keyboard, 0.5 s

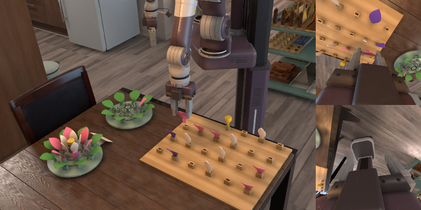R -69 660 1635, 0 100 0, 1 0 100, 94. L 37 704 1034, 2 100 -2, -90 3 44, 43. Base. Camera 872, -4 54 84, 100 7 0

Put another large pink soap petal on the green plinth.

L> a98 r8 w88 q25 x10
